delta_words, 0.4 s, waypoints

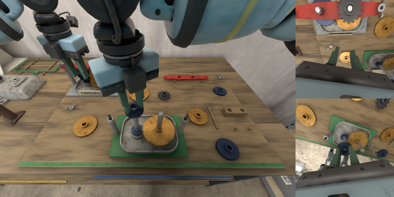R -36 214 168, 3 100 -6, 86 0 50, 24. L -234 233 319, 0 100 -1, 96 0 -26, 34. Base. Head 0 49. Camera 396, 0 75 66, 100 0 0

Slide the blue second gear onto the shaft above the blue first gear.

R left 1 down 21 near 1 close 24 L right 0
